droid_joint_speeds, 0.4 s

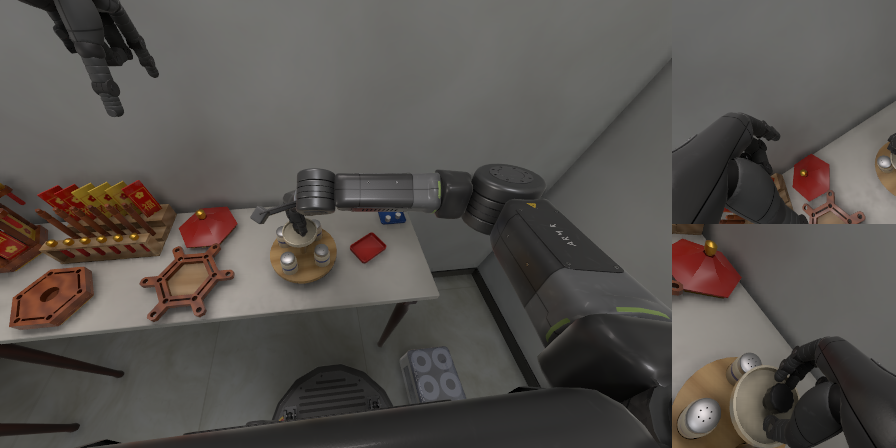R joints 77 17 -89 100 43 -72 67, 473 50 168, 0 0 -100, 93 37 0, 37, tips 15 21 124, 24 73 125, 6 72 125, -10 40 66, -22 40 59. L joints 106 46 -57 104 79 -110 52, 440 223 524, 0 0 -100, -100 0 0, 72, tips 15 12 123, 15 -105 124, 6 -43 74, -10 -40 66, -21 -39 60. Torso joints 347. Base. Head -6 50. Camera 73 -7 654, 63 -6 -78, -10 -99 0

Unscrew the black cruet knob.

[-0.10, -0.59, 0.09, -0.49, -0.13, -1.28, 1.59, 0.62, 0.000, 0.000, 0.000, 0.000, 0.000, 0.000, 0.000, 0.000, 0.000, 0.000, 0.000, 0.000, 0.002, -0.002, 0.000, 0.00, 0.00, 0.00, 0.01, 0.00, 0.00, 0.00, 0.25, 0.000, 0.000, 0.000, 0.000, 0.000, 0.000, 0.000, 0.000, 0.000, 0.000, 0.000, 0.000, 0.000, 0.000, 0.000, 0.002, 0.000, 0.000, 0.000, 0.00, 0.00]
